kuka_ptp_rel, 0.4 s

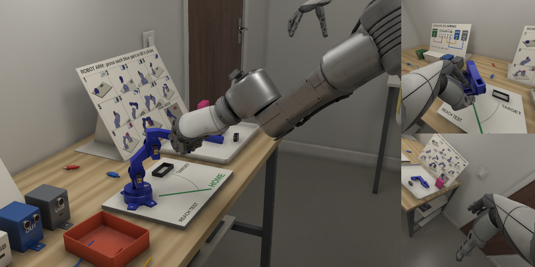R joints 64 106 -49 115 -77 59 -165, 498 -360 302, 0 0 -100, 96 29 0, 104, tips 9 -10 133, 25 112 135, 6 113 135, -11 113 131. L joints 48 111 -83 132 11 -37 148, 536 469 147, 42 -36 -83, -68 -73 -3, 7, tips 16 -34 133, 17 -66 135, 7 -49 67, -12 -47 60. Torso joints 705. Camera 52 1268 545, 45 -81 -36, -87 -48 0

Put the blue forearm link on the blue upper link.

R: PTP_REL {A1 -0.03, A2 0.06, A3 -0.01, A4 0.03, A5 0.03, A6 -0.06, A7 -0.03}
L: PTP_REL {A1 0.91, A2 6.00, A3 2.08, A4 2.14, A5 6.18, A6 3.30, A7 -4.37}
L: GRIP(19.7)
L: SET_thumb({thumb_x -1.1, thumb_y 7.9, thumb_z 0.0})
L: SET_index({index_x -1.8, index_y -11.0, index_z 1.1})
L: SET_middle({middle_x 0.1, middle_y 1.0, middle_z 5.4})
L: SET_ring({ring_x -0.5, ring_y 0.9, ring_z 6.7})
